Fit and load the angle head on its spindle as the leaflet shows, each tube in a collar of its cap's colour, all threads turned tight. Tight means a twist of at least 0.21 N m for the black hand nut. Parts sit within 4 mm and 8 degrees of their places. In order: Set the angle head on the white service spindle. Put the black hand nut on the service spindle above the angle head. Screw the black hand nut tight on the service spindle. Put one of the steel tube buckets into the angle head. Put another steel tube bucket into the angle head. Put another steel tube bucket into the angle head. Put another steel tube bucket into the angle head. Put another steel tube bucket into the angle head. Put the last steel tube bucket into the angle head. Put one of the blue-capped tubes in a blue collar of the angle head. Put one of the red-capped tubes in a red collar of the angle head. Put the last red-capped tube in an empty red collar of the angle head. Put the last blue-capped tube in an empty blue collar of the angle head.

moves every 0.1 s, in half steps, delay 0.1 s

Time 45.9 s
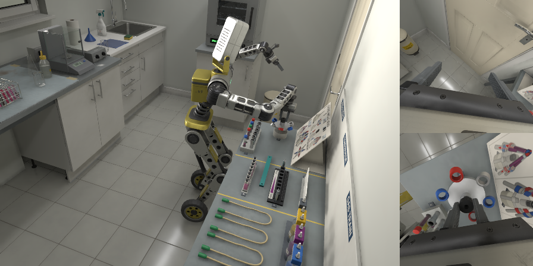C533 R652741685500600500583500444031e606698631 L663695804569571514519500402110e572690832

R500502500498578500500
R500502500500550500500
R500502500500538500500
R500502500498536500500
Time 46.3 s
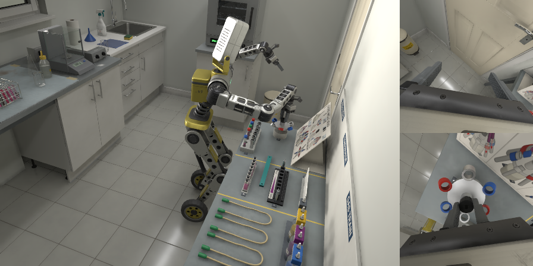C533 R652741685500600500544500410031e606700632 L663695804569571514519500402110e572690832

R500502500500534500500e500492496
R500502500500534500500
R500502500498534500500
R500502500500536500500
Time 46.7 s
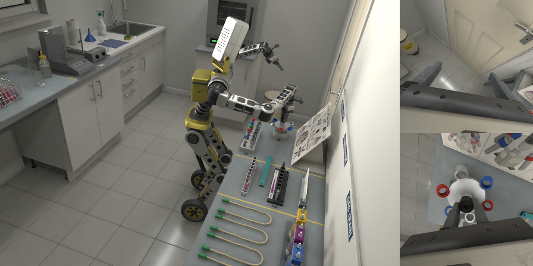C533 R652741685500600500518500402031e606699631 L663695804569571514519500402110e572690832

R500502500500536500500
R500502500498534500500
R500502500500534500500
R500502500500536500500
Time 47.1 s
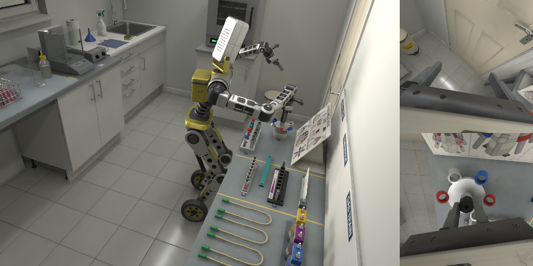C533 R652741685500600500491500400031e606699632 L663695804569571514519500402110e572690832

R500502500498536500500
R500502500500534500500
R500502500500534500500
R500502500498534500500
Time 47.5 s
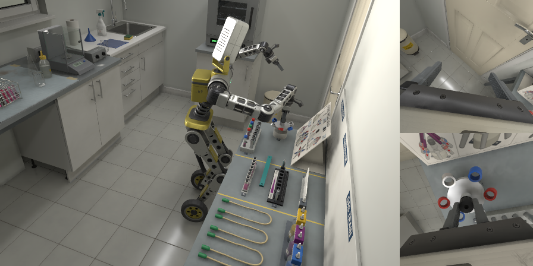C533 R652741685500600500465500406031e606700632 L663695804569571514519500402110e572690832

R500502500500534500500e502496500
R500502500500540500500e502488496
R500502500498566500500
R500502500500586500500
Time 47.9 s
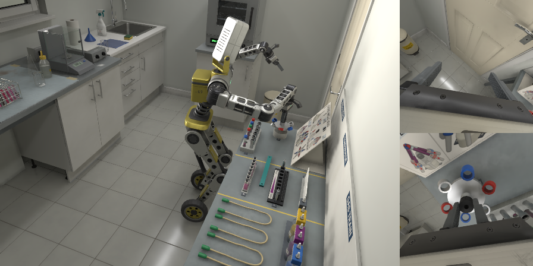C533 R652742685500600500438500422031e606699631 L663695804569571514519500402110e572691832

R500502500500574500500
R500502500500550500500
R500502500500538500500
R500502500500534500500
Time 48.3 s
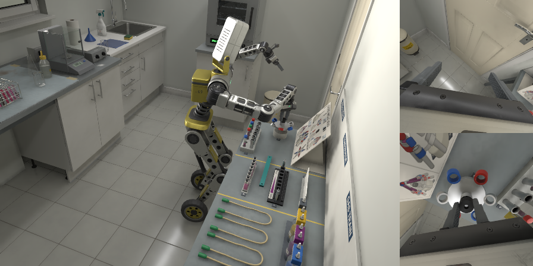C533 R652742685500600500408500461031e606700632 L663695804569571514519500402110e572690832

R500502500500534500500
R500502500500540500500
R500502500500566500500
R500504500500584500511
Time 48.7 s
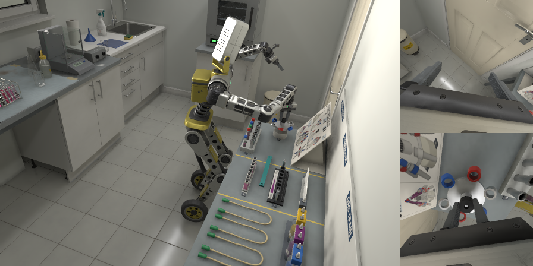C533 R652742685500600500400500491031e606701632 L663695804569571514519500402110e572690832

R500504500500558500500
R500500500500522500500
hold
R500498500500492500500
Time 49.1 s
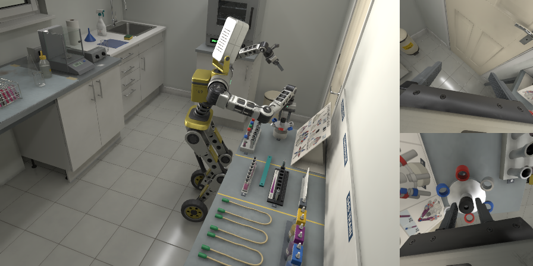C533 R652742685500600500404500526042e605702632 L663695804569571514519500402110e572691832

R500500500500452500500
R500500500500412500500
R500500500500394500500
R500500500500390500500
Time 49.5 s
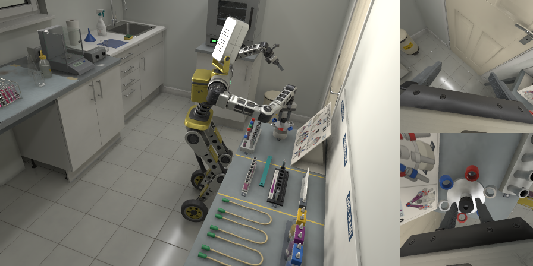C533 R652742685500600500402500482042e605701632 L663695804569571514519500402110e572690832

R500500500500390500500
R502500500500396500500
R500500500500422500500
R500500500500448500500
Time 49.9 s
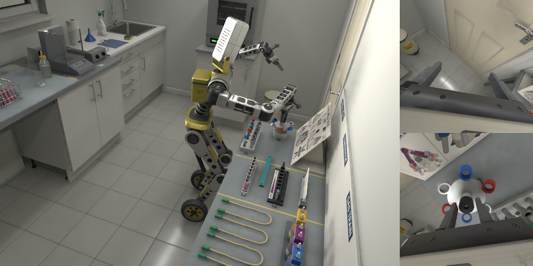C533 R652742685500600500444500417042e606698631 L663695804569571514519500402110e572690832

R500500500500460500500
R500500500500464500500
R500500500500464500500
R500500500500464500500
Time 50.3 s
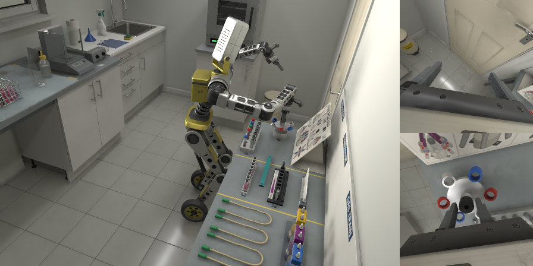C533 R652742685500600500472500404042e606697631 L663695804569571514519500402110e572691832

R500500500500464500500
R500500500500464500500
R500500500500466500500
R500500500500466500500
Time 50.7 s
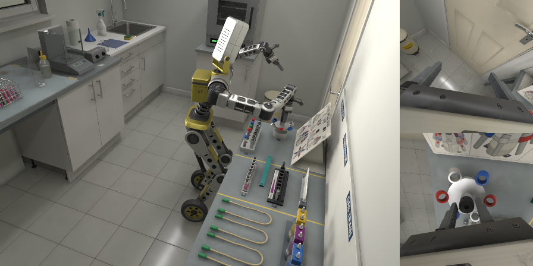C533 R652742685500600500500500400042e606697631 L663695804569571514519500402110e572691832

R500500500500464500500
R500500500500464500500
R500500500500464500500
R500500500500464500500
